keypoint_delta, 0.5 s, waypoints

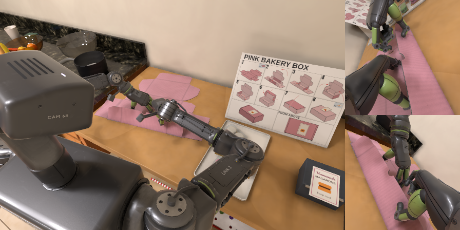R -110 661 682, -9 96 26, -29 -27 92, 29, tips 15 17 107, 16 78 107, 6 44 74, -10 40 66, -21 39 60. L -188 700 745, 3 100 2, -97 2 22, 96, tips 15 13 122, 21 -106 124, 4 -110 125, -13 -107 122, -28 -104 102. Base. Camera 714, -5 69 72, 100 7 0

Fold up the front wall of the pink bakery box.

R491498441502501496499499504t500500500i499500500m500500500r500500500l500500500 L498517498498496496487503498t504496501i500500500m502521503 B500500500
